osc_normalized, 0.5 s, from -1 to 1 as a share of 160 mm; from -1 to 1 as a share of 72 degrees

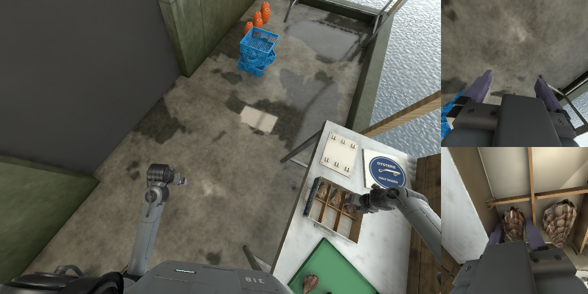R 285 -688 27, -9 -18 -98, 40 90 -20, 48. L 304 246 109, 0 0 -100, 0 -100 0, 94. Base. Camera 216 6 870, 37 4 -93, 10 -100 0

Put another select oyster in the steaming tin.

[-0.006, 0.001, 0.167, 0.000, 0.000, 0.000, -0.02, 0.000, 0.000, 0.000, 0.000, 0.000, 0.000, -1.00, 0.000, 0.000, 0.000]
